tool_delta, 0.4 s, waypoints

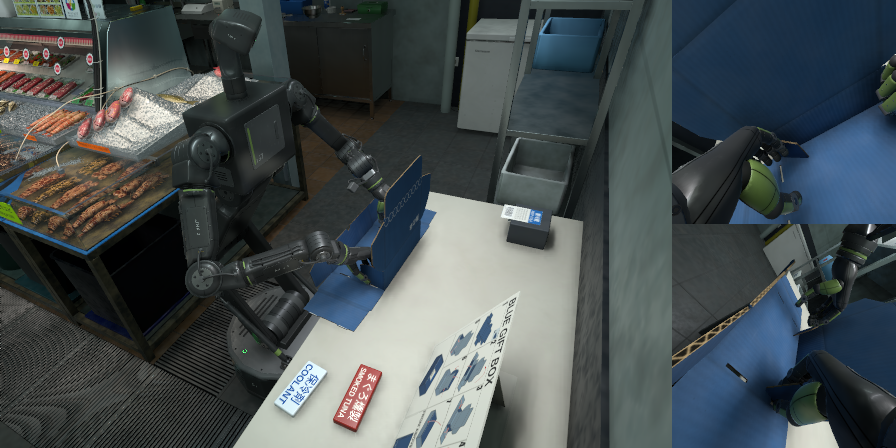R 33 851 861, 39 90 -20, 60 -8 80, 0, tips 14 36 125, 21 49 124, 4 51 124, -13 49 122, -28 50 109. L 125 810 1047, 5 99 -12, -89 10 45, 51, tips 15 -14 124, 21 -80 125, 4 -81 126, -13 -81 122, -27 -82 110. Base. Camera 870, -4 60 80, 100 7 0

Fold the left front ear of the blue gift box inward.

R506497512502502500500t504523491i499492497m500498499r501497499l500499499 L445535441480514520499t500500499i499500500m501500500r500500500 B500500500
